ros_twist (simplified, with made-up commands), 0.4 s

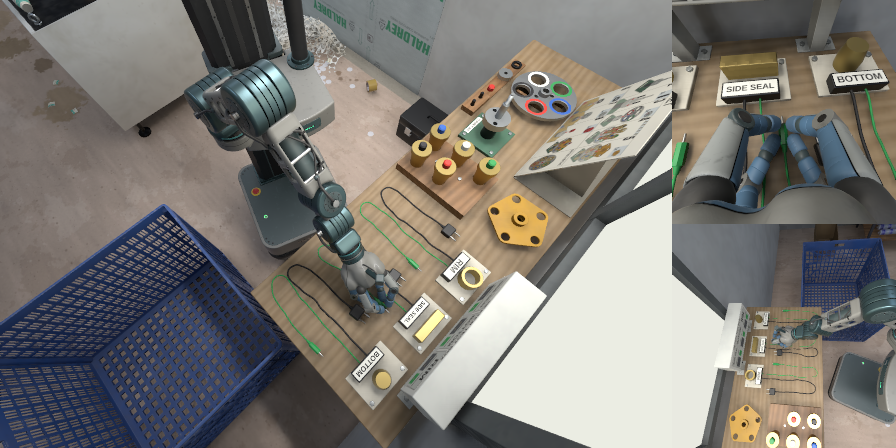R 727 60 25, 69 18 -70, -31 -80 -51, 18, tips 0 -18 157, 17 0 157, 0 19 157, -19 0 157. Base. Camera 798 -79 834, -36 14 -92, 41 91 -2

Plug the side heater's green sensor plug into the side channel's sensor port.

twist: {linear: {x: -0.002, y: 0.000, z: 0.002}, angular: {x: 0.00, y: 0.00, z: 0.00}}
gripper: {position: 0.003}
thumb: {thumb_x: 0.000, thumb_y: 0.000, thumb_z: 0.000}
index: {index_x: -0.003, index_y: 0.000, index_z: -0.001}
middle: {middle_x: 0.000, middle_y: -0.003, middle_z: -0.001}
ring: {ring_x: 0.003, ring_y: 0.000, ring_z: -0.001}
cmd_vel: {linear: {x: 0.000, y: 0.000}, angular: {z: 0.000}}
